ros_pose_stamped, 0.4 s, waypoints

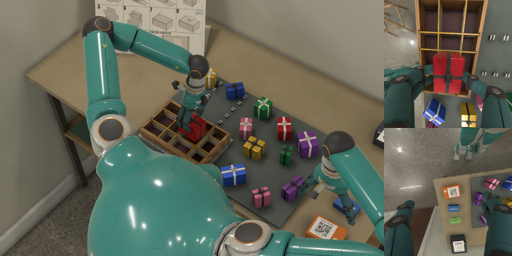R 301 -251 279, 0 0 -100, 0 100 0, 126, tips 0 -75 146, 12 74 147, -12 74 147. L 363 300 120, -10 6 -99, 99 10 -10, 48, tips 0 33 145, 12 -32 146, -12 -32 147. Base. Camera -485 -653 1620, 42 48 -77, 70 -72 -6
right_pose: {position: {x: 0.3008, y: -0.2513, z: 0.2794}, orientation: {x: -0.001, y: -1.000, z: -0.001, w: 0.002}}
right_gripper: {position: 0.1261}
right_thumb: {thumb_x: 0.0000, thumb_y: -0.0749, thumb_z: 0.1456}
right_index: {index_x: 0.0115, index_y: 0.0737, index_z: 0.1467}
right_middle: {middle_x: -0.0115, middle_y: 0.0737, middle_z: 0.1467}
left_pose: {position: {x: 0.3625, y: 0.2996, z: 0.1202}, orientation: {x: -0.673, y: -0.737, z: 0.011, w: 0.061}}
left_gripper: {position: 0.0481}
left_thumb: {thumb_x: 0.0000, thumb_y: 0.0329, thumb_z: 0.1451}
left_index: {index_x: 0.0115, index_y: -0.0323, index_z: 0.1465}
left_middle: {middle_x: -0.0115, middle_y: -0.0324, middle_z: 0.1468}
base: {forward: 0.0000, left: 0.0000, turn_left: 0.000}

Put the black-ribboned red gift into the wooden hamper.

right_pose: {position: {x: 0.3008, y: -0.2512, z: 0.2794}, orientation: {x: -0.001, y: -1.000, z: -0.001, w: 0.002}}
right_index: {index_x: 0.0115, index_y: 0.0736, index_z: 0.1468}
right_middle: {middle_x: -0.0115, middle_y: 0.0736, middle_z: 0.1468}
left_pose: {position: {x: 0.3628, y: 0.2977, z: 0.1152}, orientation: {x: -0.672, y: -0.738, z: 0.015, w: 0.055}}
left_gripper: {position: 0.0332}
left_thumb: {thumb_x: 0.0000, thumb_y: 0.0197, thumb_z: 0.1422}
left_index: {index_x: 0.0115, index_y: -0.0218, index_z: 0.1445}
left_middle: {middle_x: -0.0115, middle_y: -0.0219, middle_z: 0.1449}
base: {forward: -0.0001, left: -0.0001, turn_left: 0.000}
